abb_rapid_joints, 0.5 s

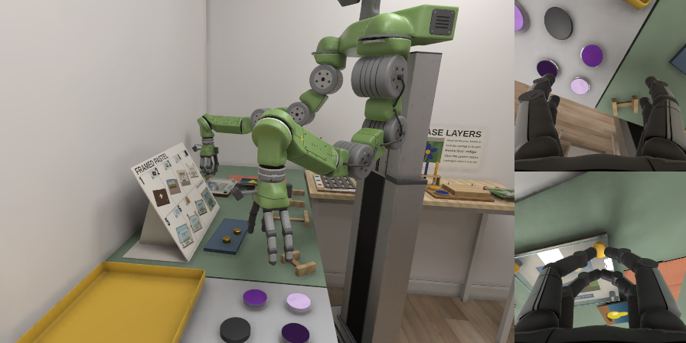R joints 34 35 32 23 142 114 -132, 534 -509 55, -7 4 -100, -49 -87 0, 10, tips 18 -12 144, 18 14 145, -18 5 142, -18 -6 142. L joints 31 -24 78 60 63 -151 132, 411 392 139, 0 0 -100, 17 -98 0, 126, tips 18 74 147, 18 -74 147, -18 -74 147, -18 74 147. Torso joints 735. Base. Camera 549 1036 478, -16 -95 -26, -99 15 4
T_ROB_R: MoveAbsJ [34.4,34.5,31.9,22.6,142.0,114.2,-132.4], vmax, fine, tool0;
T_ROB_R: g_MoveTo 9.5;
T_ROB_R: Set_thumb [18.5,-11.9,144.1];
T_ROB_R: Set_index [18.4,13.6,144.8];
T_ROB_R: Set_middle [-18.4,5.5,141.6];
T_ROB_R: Set_ring [-18.4,-5.6,141.6];
T_ROB_L: MoveAbsJ [30.7,-24.0,78.3,60.0,62.9,-151.3,132.2], vmax, fine, tool0;
T_ROB_L: g_MoveTo 126.1;
T_ROB_L: Set_thumb [18.4,74.0,146.6];
T_ROB_L: Set_index [18.4,-74.1,146.5];
T_ROB_L: Set_middle [-18.4,-74.1,146.5];
T_ROB_L: Set_ring [-18.4,74.1,146.5];
Set_torso [734.7];
Set_base [0.0,0.0,0.0];

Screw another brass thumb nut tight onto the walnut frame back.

T_ROB_R: MoveAbsJ [34.4,36.0,27.0,25.4,144.0,113.3,-112.1], vmax, fine, tool0;
T_ROB_R: g_MoveTo 0.0;
T_ROB_R: Set_thumb [18.3,2.6,137.0];
T_ROB_R: Set_index [18.4,-12.3,131.3];
T_ROB_R: Set_middle [-18.4,-11.1,132.6];
T_ROB_R: Set_ring [-18.4,11.0,132.5];
T_ROB_L: MoveAbsJ [30.4,-23.6,78.2,59.7,62.8,-151.3,132.5], vmax, fine, tool0;
